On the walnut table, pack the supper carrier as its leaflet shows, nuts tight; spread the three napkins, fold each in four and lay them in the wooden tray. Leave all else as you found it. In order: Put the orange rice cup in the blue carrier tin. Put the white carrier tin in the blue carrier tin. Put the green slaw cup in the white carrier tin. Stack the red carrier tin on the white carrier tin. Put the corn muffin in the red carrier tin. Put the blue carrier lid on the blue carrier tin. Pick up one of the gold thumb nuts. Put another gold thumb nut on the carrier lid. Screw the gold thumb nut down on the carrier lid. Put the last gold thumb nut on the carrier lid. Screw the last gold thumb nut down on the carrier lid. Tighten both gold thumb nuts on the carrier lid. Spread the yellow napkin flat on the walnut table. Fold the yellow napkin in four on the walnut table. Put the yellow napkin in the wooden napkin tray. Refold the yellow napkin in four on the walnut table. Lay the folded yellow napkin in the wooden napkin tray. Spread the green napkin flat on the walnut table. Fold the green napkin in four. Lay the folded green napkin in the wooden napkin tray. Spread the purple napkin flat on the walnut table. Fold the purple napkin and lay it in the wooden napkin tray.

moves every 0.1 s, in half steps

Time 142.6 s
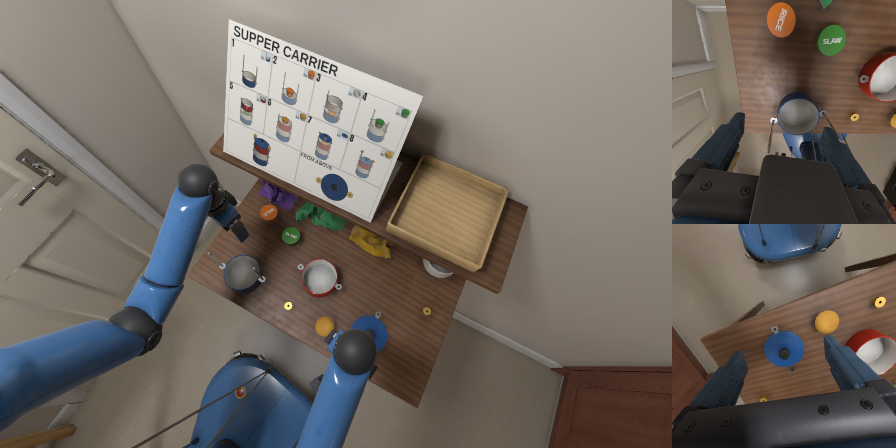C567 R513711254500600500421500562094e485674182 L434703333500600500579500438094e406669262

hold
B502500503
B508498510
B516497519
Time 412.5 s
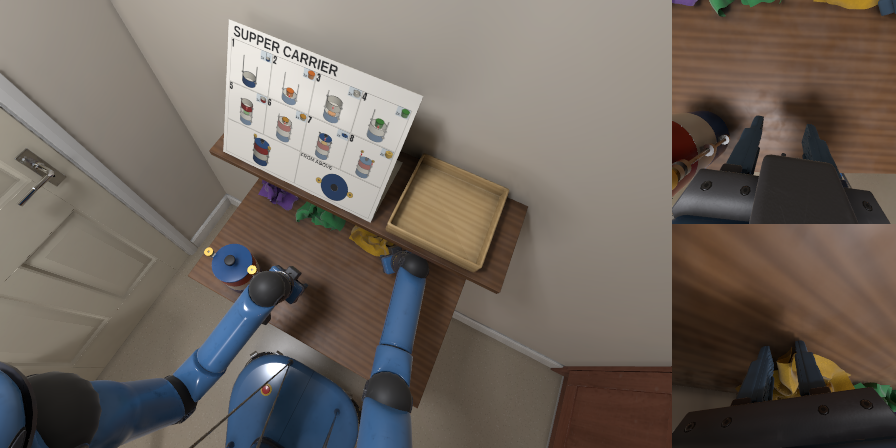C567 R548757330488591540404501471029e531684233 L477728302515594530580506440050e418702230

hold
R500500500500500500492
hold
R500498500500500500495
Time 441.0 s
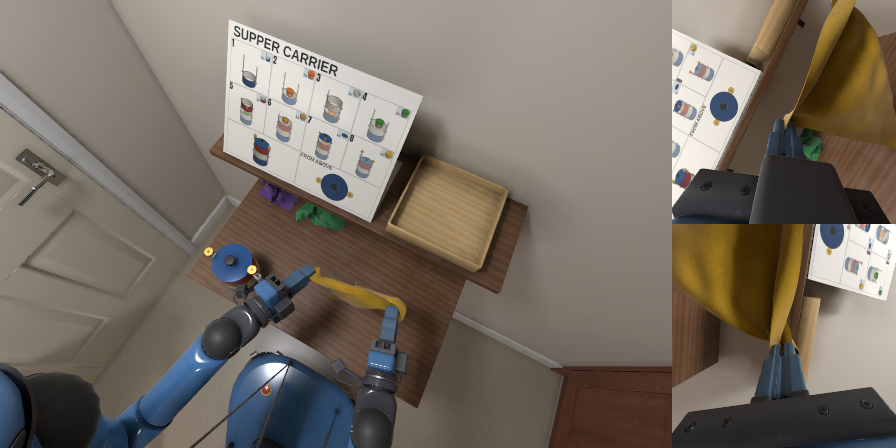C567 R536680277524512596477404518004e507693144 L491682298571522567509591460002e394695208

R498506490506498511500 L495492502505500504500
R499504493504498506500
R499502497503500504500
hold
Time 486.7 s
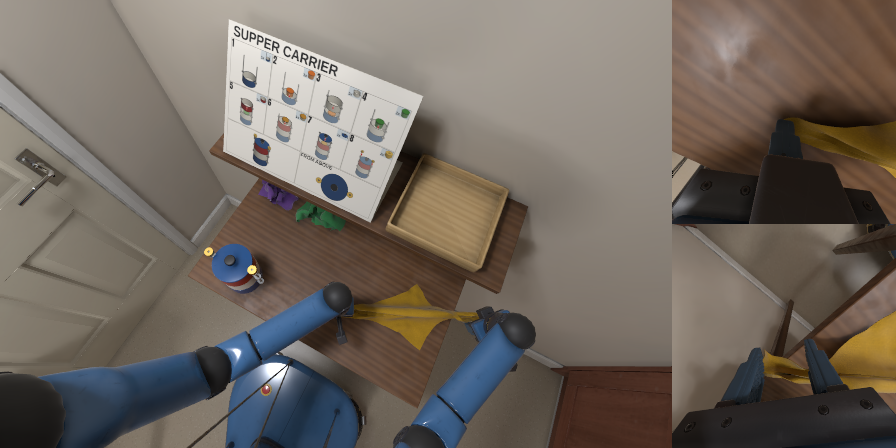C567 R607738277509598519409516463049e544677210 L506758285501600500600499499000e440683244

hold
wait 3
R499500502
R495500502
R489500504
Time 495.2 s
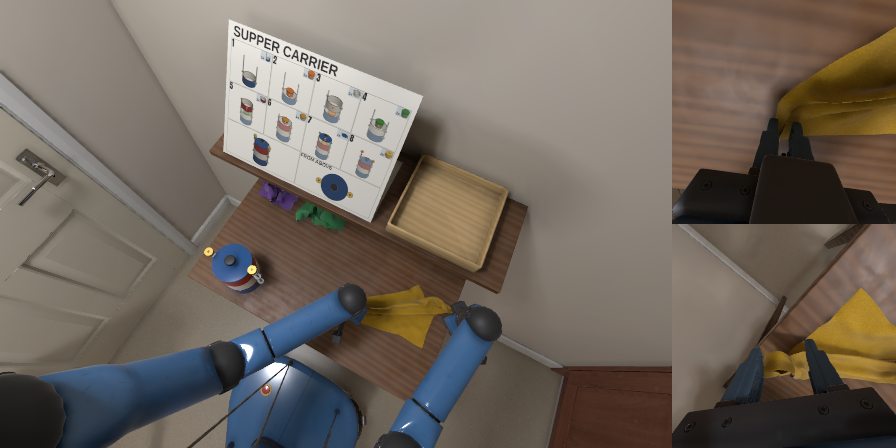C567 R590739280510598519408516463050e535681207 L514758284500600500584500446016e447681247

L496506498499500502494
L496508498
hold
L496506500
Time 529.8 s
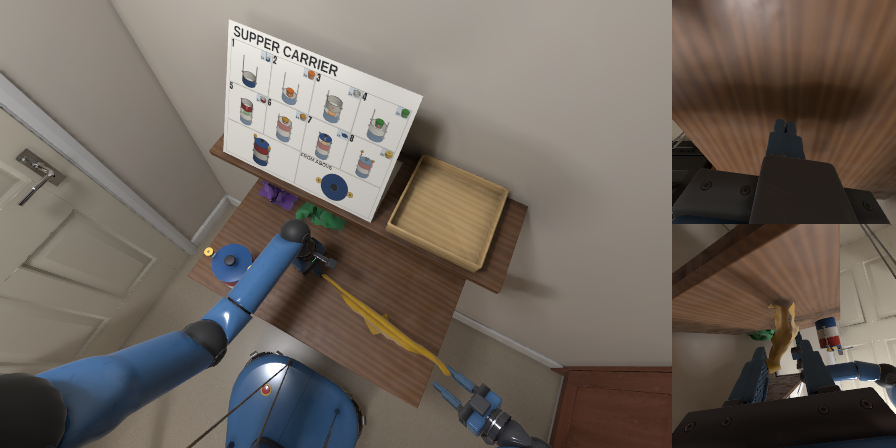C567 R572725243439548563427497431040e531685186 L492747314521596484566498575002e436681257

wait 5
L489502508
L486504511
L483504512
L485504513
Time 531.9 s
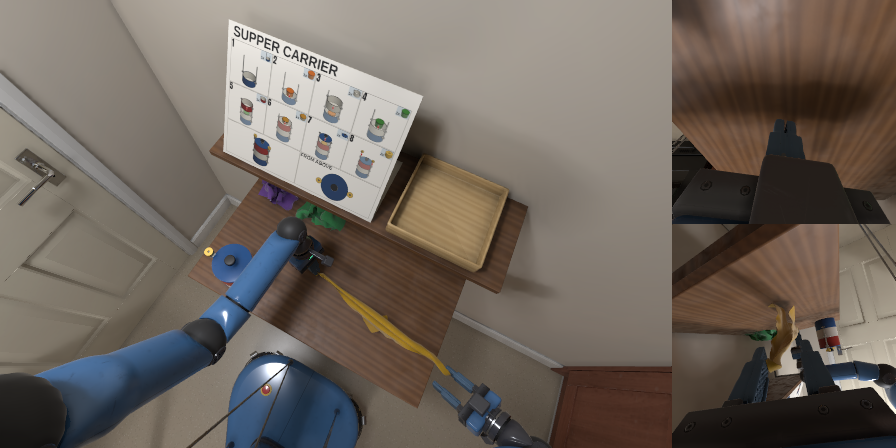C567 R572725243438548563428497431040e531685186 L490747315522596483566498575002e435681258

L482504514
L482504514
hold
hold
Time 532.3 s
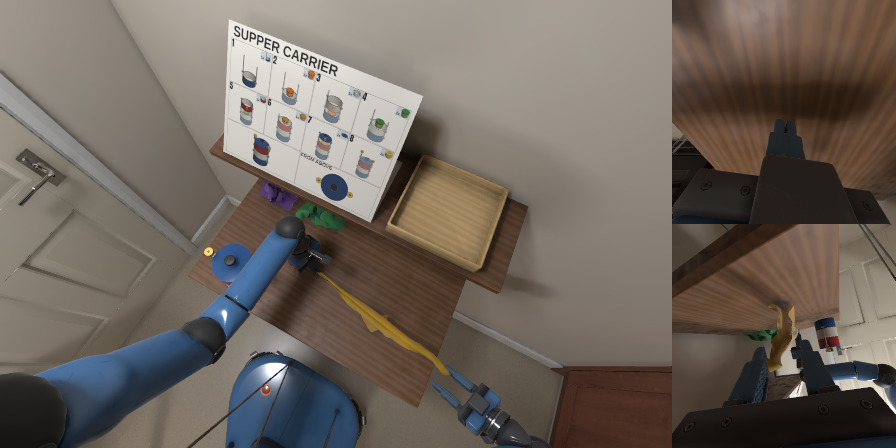C567 R572725243438548563428497431040e531685186 L489747316522596483566498575002e435681258

hold
L485504513
L482506514
L482506514
L482504514
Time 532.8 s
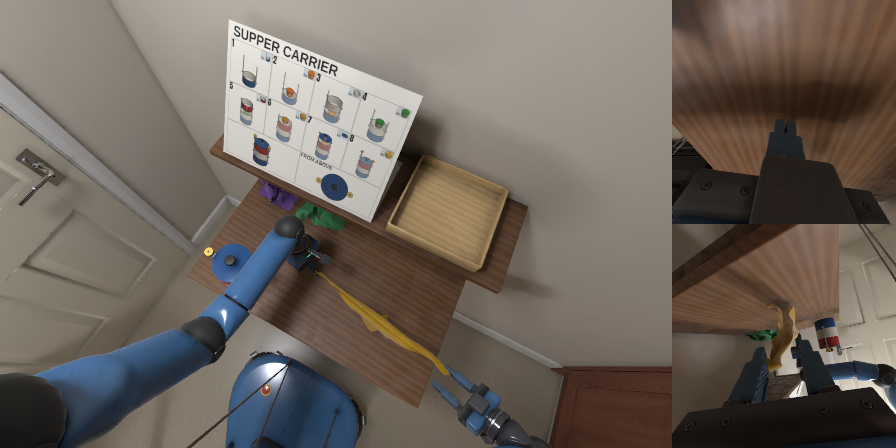C567 R572725243438548562428497431040e531685186 L488748317522596483566498575002e435681258

L482504514
L482504514
hold
hold
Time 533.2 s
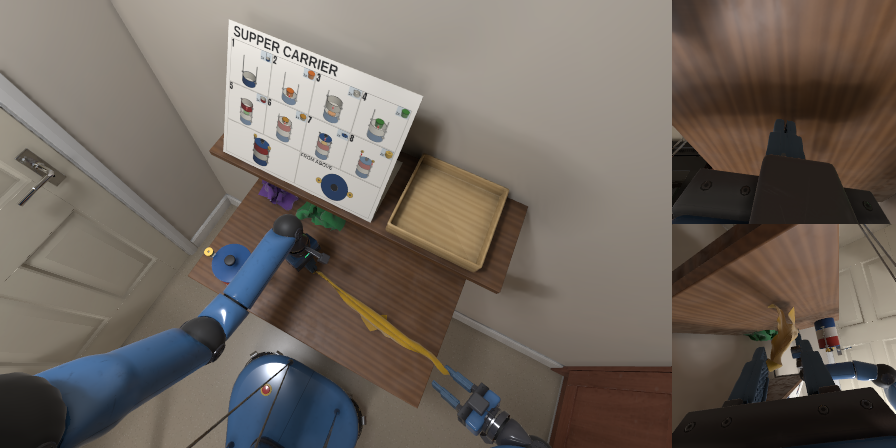C567 R571725243438548562428497431040e531685186 L487748317522596483566498575002e435681259

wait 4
L484504515
L482504516
L482504516
L480504515
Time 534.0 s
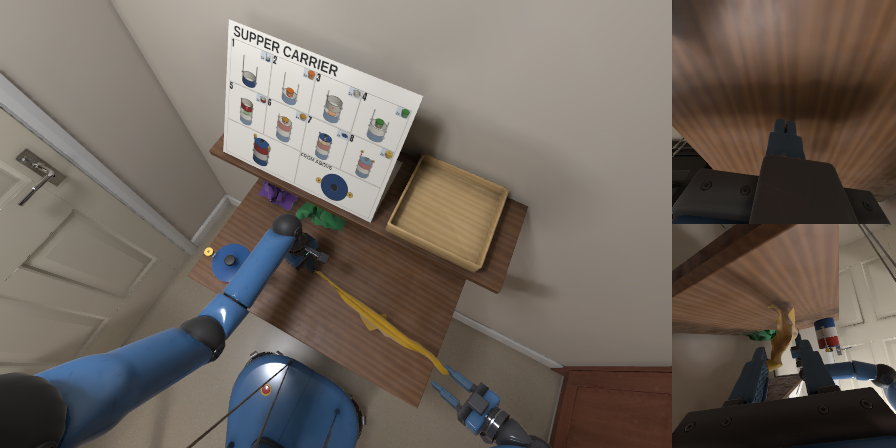C567 R571725243438548562428497431040e531685186 L486748318522596483566498575002e435681259

L479504517
L479504517
L482504516
hold
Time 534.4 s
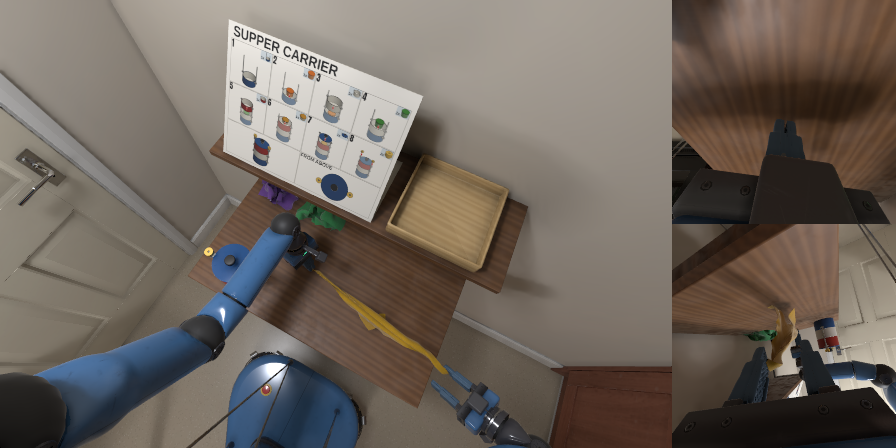C567 R571725243438548562428497430040e531685186 L485748318522596483566498575002e434681259

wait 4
L482504516
L481504518
L481506518
L479504517
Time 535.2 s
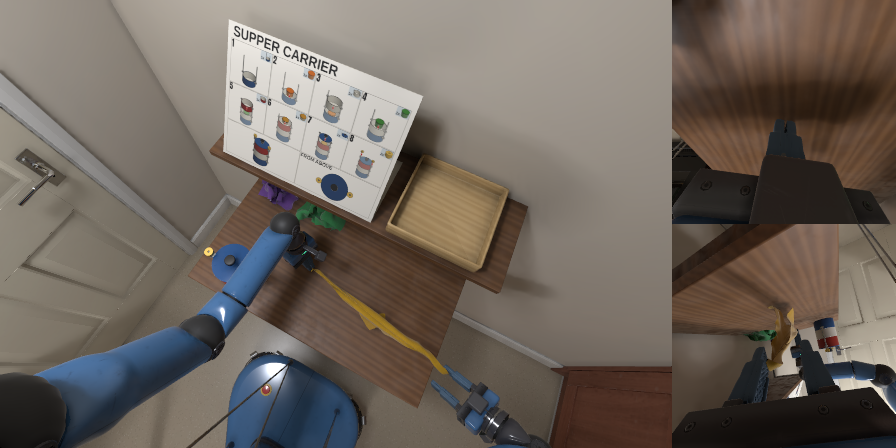C567 R571725243438548562428497430040e531685186 L485749319522596483566498575002e434680260

L478504518
L478504518
hold
hold
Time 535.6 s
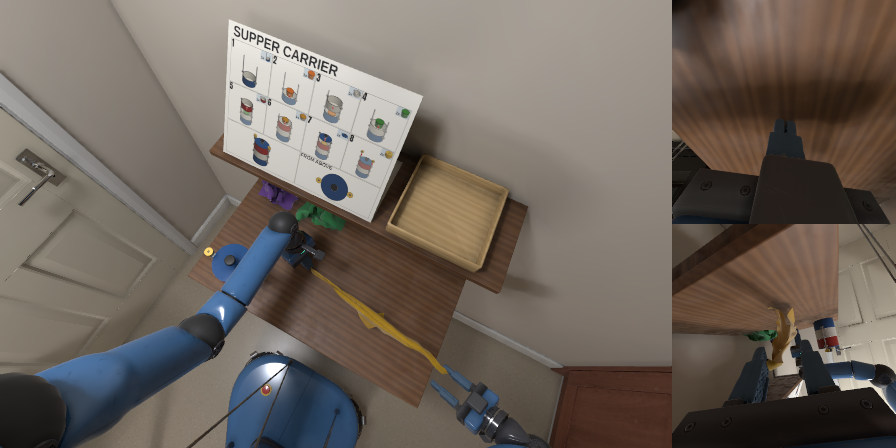C567 R571725243438548562428497430040e531685186 L484749320522596483566498575002e434680260

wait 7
L482504516
L478504518
L477502520
L477502520
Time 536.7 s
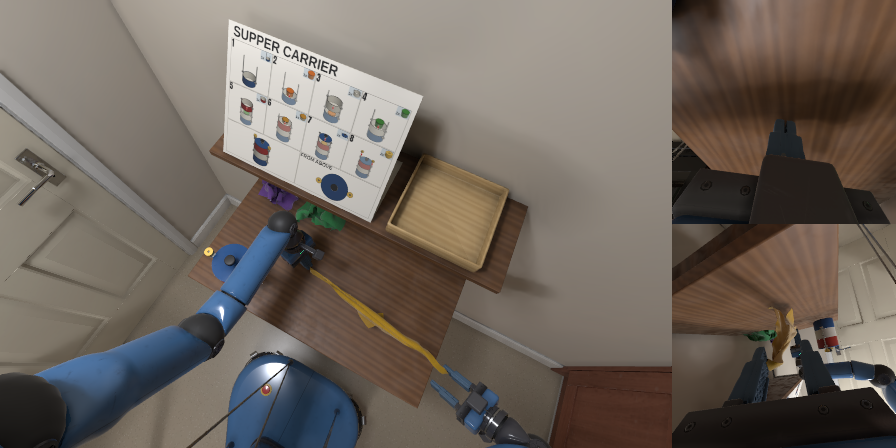C567 R570725243437548562429497430040e531685186 L483749320522596483566498575002e434680260

L477502520
L477504520
L478504518
hold
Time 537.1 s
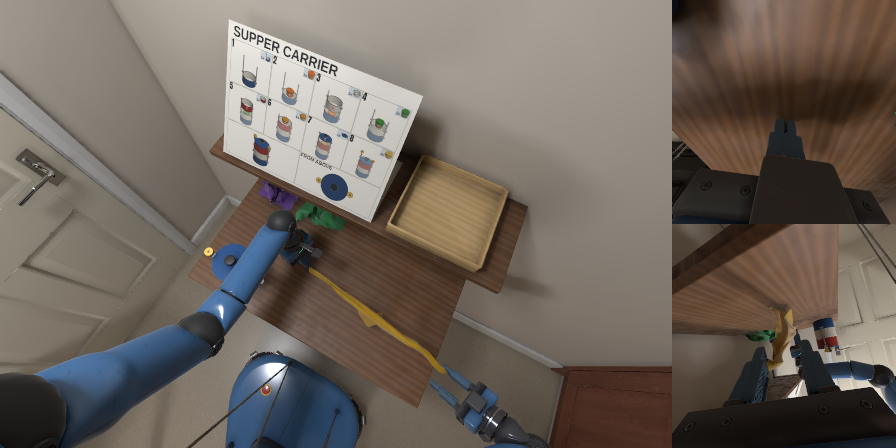C567 R570725243437548562429497430040e531685186 L483749321522596482566498575002e434680261

hold
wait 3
L478504518
L475504519
L475502521
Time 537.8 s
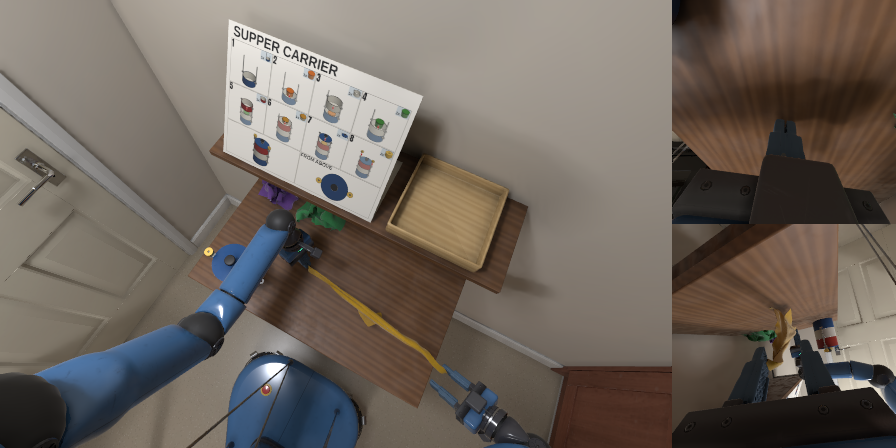C567 R570725243437547562429497430040e531685186 L482749321523596482566498575002e434680261

L474502523
L474504523
L475504521
L475504521
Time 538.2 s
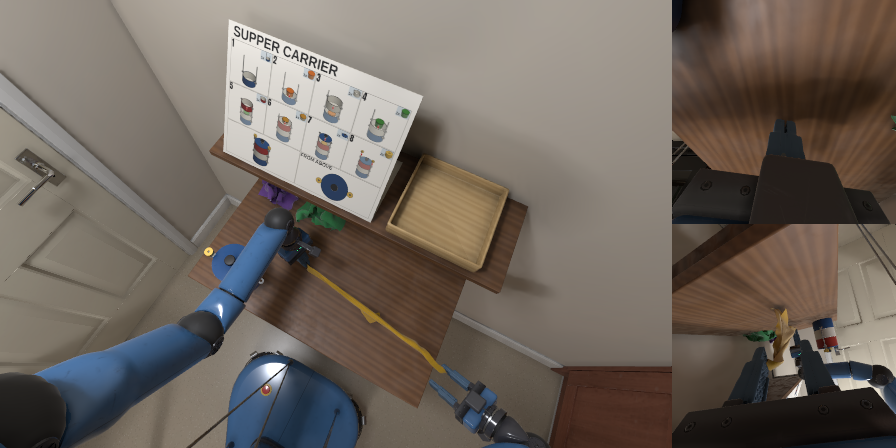C567 R570726244437547561429497430040e531685186 L481749322523596482566498575002e433680262

hold
hold
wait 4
L475504521
L474504523
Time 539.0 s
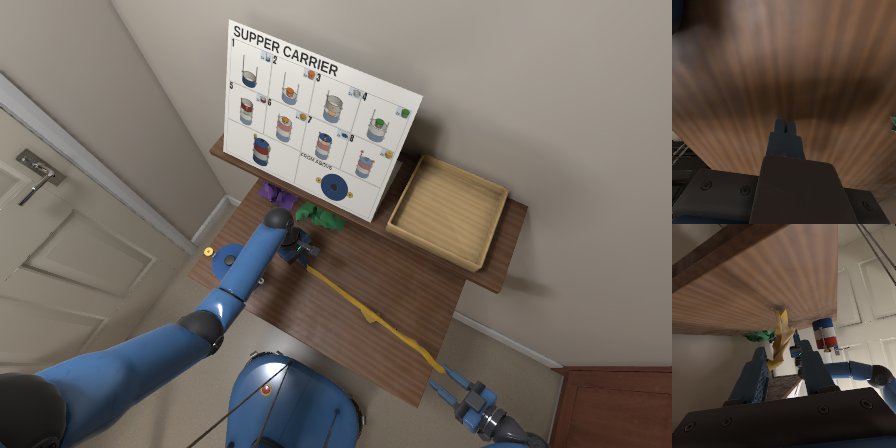C567 R570726244437547561429497430040e531685186 L481749322523596482566498575002e433680262

L473504525
L471504524
L475502519
L493500506
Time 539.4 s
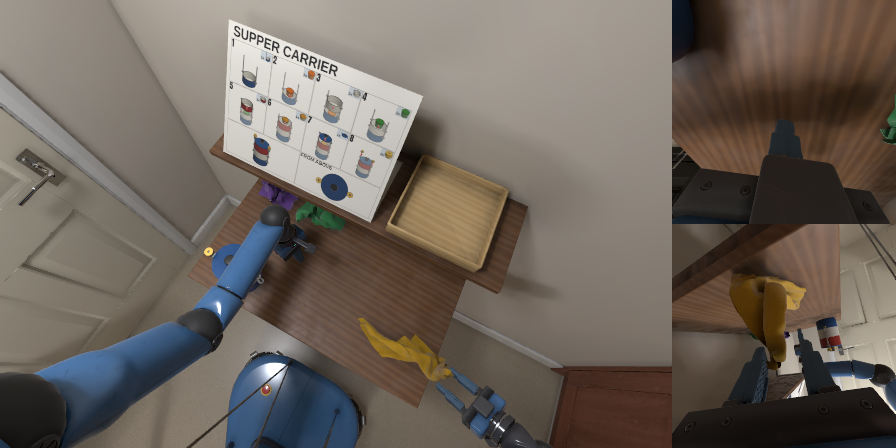C567 R574724242439548564427498432040e532685186 L477750326520597485566498575000e433680263

hold
hold
R500500500 L500500500500500500500
hold
hold
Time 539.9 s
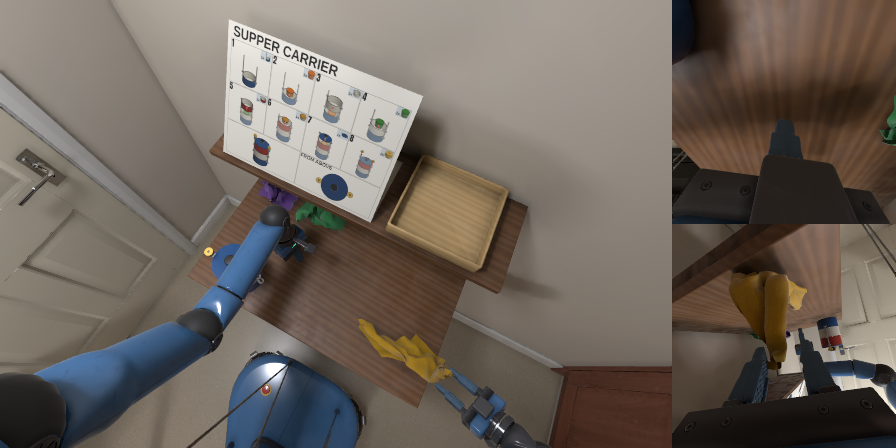C567 R574724242440548564426498432040e532685186 L477750326520597485566498575000e433680263

hold
hold
L504498495
L509496491500500500510
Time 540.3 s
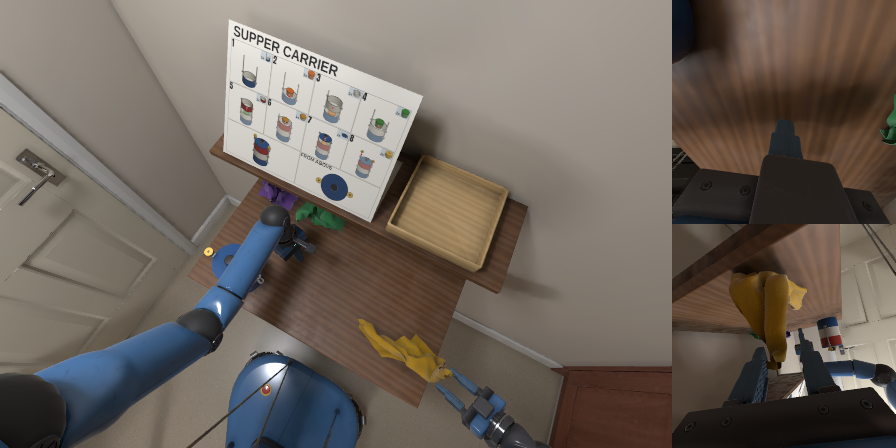C567 R574724242440548564426498432040e532685186 L477750325520597485566498575000e433680262

L516492481502500501507
L524488472502502501512
L536484461503502499500
L544482454503502499519
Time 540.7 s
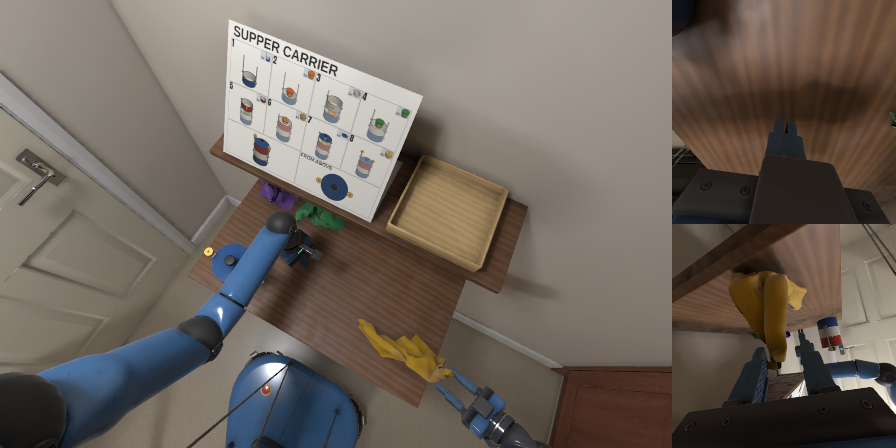C567 R574724242440548564427498432040e532685186 L482747320519597486567497575004e433681258

L545482450504502500500
L547480451504502500517
L548482450
L548484450502500501505
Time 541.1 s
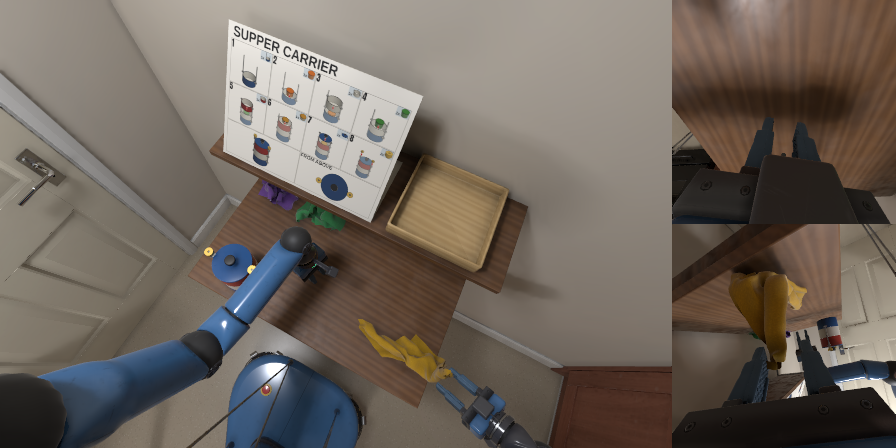C567 R574724242440548564427498432040e532685186 L493743309519598489568495574027e434683251

L548488450504502502500
L549492452504502500504
L549500452504502502500
L549504452504502502503
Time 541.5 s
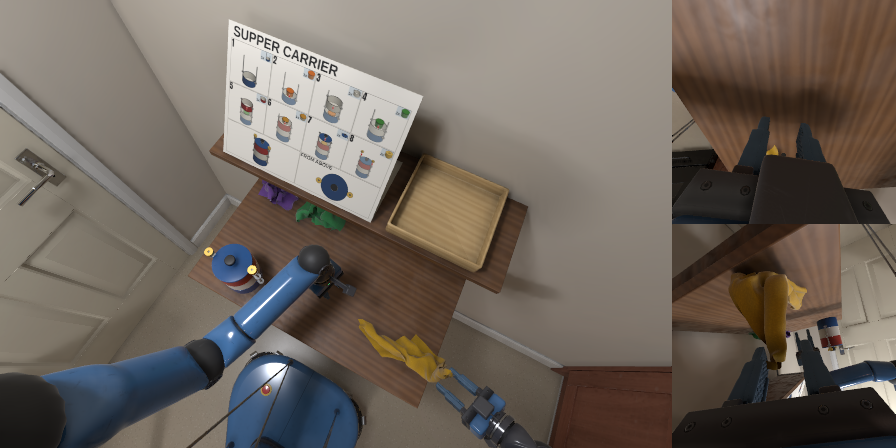C567 R574724242440548564427498432040e532685186 L504742298517598492568494573036e436683247

L550506455
L550506455504500502503
L548508454504502502500
L548508454504502502504
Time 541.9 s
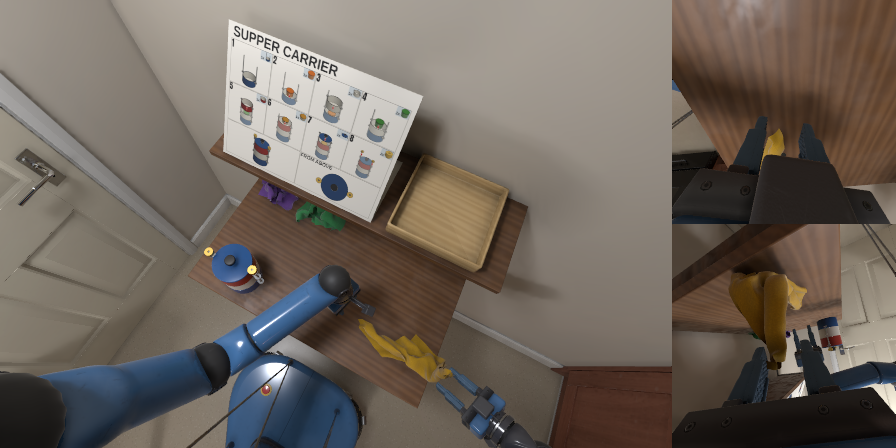C567 R574724242440548564427498432040e532685186 L515743288516599495569493572042e440683245

L548506454504502502500
L547506456504502502500
L539506463
L530504470502500501500
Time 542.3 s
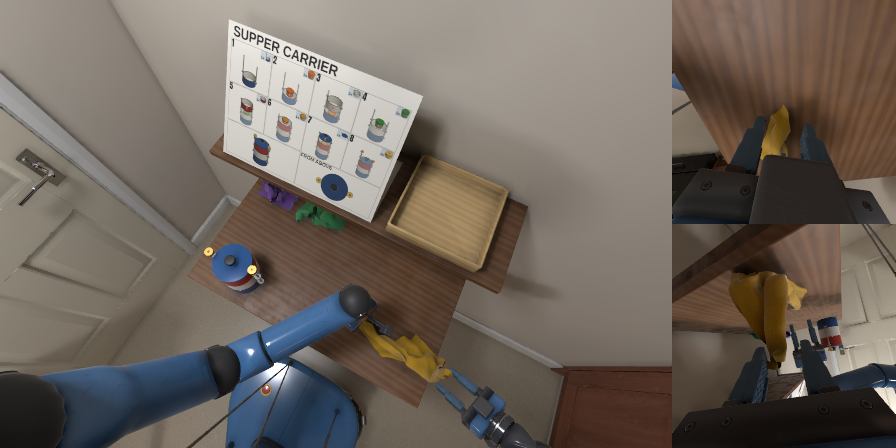C567 R574724242440548564427498432040e532685186 L525745278514599497570492571046e445682244

L520502481
L511502490503500499503
L504500495
hold
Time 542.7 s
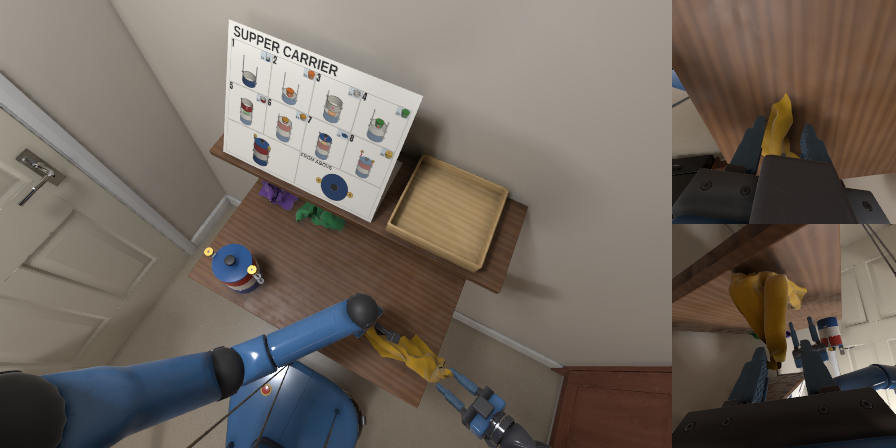C567 R574724242440548564427498432040e532685186 L528746275514599499570491571049e447681244

hold
L500500500
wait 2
L500502500
L500506500499500502500
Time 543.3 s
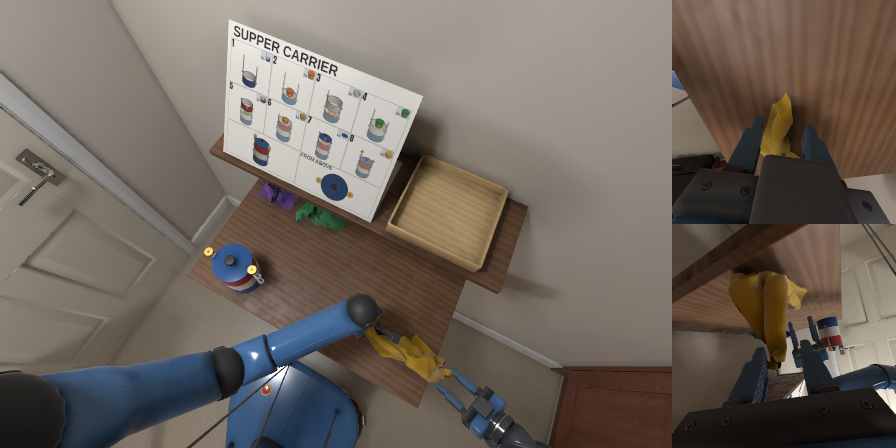C567 R574724242440548564427498432040e532685186 L528746275514599499570491571049e447681244

L501514498
L501520498500498504500
L501522498500496504500
L503522499500496504497
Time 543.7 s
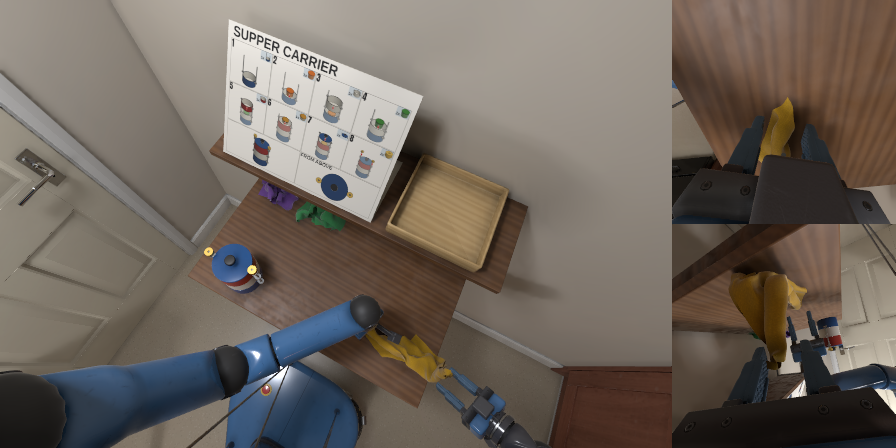C567 R574724242440548564427498432040e532685186 L528750275511599498569494572049e449680244

L503524499
L501524498501498503500
L501522498500496504500
L503518499
